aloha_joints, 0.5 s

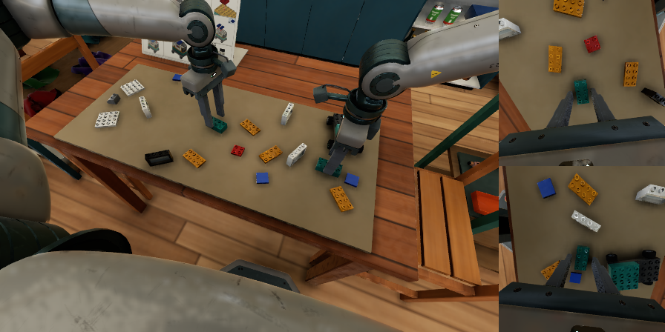R joints 116 25 -123 123 -81 60 8, 485 -103 52, 1 0 -100, 99 -16 1, 50. L joints 101 48 -106 114 94 -80 -43, 552 249 52, 0 -1 -100, -95 31 0, 43. Torso joints 552. Base. Camera 123 20 514, 52 15 -84, 27 -96 0
[1.767, 0.835, -1.848, 1.987, 1.637, -1.392, -0.757, 0.34, 2.023, 0.440, -2.152, 2.144, -1.409, 1.047, 0.131, 0.39, 0.552, 0.000, 0.000, 0.000]

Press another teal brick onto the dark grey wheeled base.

[1.767, 0.834, -1.848, 1.988, 1.637, -1.392, -0.756, 0.34, 1.985, 0.431, -2.169, 2.138, -1.454, 1.030, 0.150, 0.08, 0.552, 0.000, 0.000, 0.000]
